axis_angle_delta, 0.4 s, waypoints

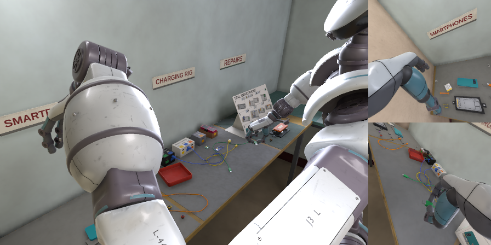R 338 -518 93, 7 3 -100, 92 39 7, 4, tips 25 40 133, 28 71 136, 8 56 78. L 621 414 488, 0 0 -100, -99 -17 1, 119, tips 22 14 152, 30 -130 154, 6 -130 154. Base. Camera 137 771 825, 41 -80 -44, -89 -46 0

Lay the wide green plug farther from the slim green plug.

right position: -1.0 3.0 -3.8; rotation: -0.04 -0.04 -1.00 6.8; gripper: 0.1; thumb: 0.1 1.0 -0.4; index: 0.1 -1.1 -0.6; middle: 0.0 0.0 0.1
left position: 0.0 0.0 0.0; rotation: 0.98 0.14 0.12 0.1
